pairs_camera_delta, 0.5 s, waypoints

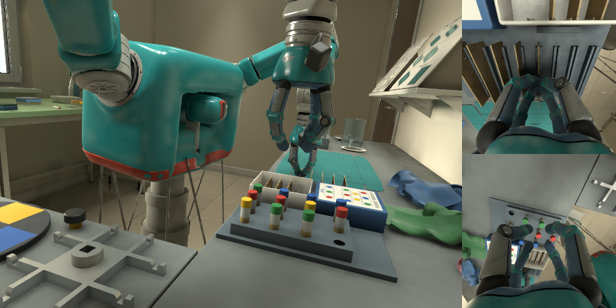R 91 -19 412, -8 97 22, -65 -22 73, 31, tips 0 -22 123, 22 0 123, 0 22 123, -22 0 123. L 189 48 777, -8 97 23, -90 3 -44, 3, tips 0 7 123, 8 0 123, 0 -8 123, -7 0 124. Base. Camera 250, 8 -97 -22

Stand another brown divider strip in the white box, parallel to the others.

R: position x=+0 y=+0 z=+0 grip=+1 thumb thumb_x=+0 thumb_y=+0 thumb_z=+0 index index_x=-1 index_y=+0 index_z=-1 middle middle_x=+0 middle_y=+0 middle_z=-1 ring ring_x=+1 ring_y=+0 ring_z=-1 | L: position x=-3 y=-52 z=-40 rotation rx=+0.1 ry=-2.3 rz=-0.6 grip=-3 thumb thumb_x=+0 thumb_y=-13 thumb_z=-9 index index_x=-19 index_y=+0 index_z=-12 middle middle_x=+0 middle_y=+17 middle_z=-12 ring ring_x=+20 ring_y=+0 ring_z=-14 | base forward=+0 left=+0 turn_left=+0.0
